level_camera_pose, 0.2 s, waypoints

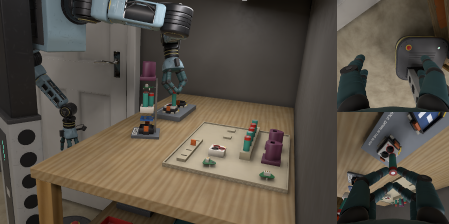R 42 246 1201, 17 94 -31, 91 -3 41, 13, tips 19 -14 130, 19 15 131, -19 6 128, -19 -6 128. L -475 636 1429, 0 100 0, 64 0 -77, 112, tips 19 66 131, 19 -66 131, -19 -66 131, -19 66 131. Base. Camera 1224, 1 27 96, 100 -5 0
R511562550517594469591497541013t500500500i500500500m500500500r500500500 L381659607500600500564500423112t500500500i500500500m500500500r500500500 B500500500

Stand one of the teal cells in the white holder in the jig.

R511563550517594469591497541000t500509496i500484494m500494496r500506496
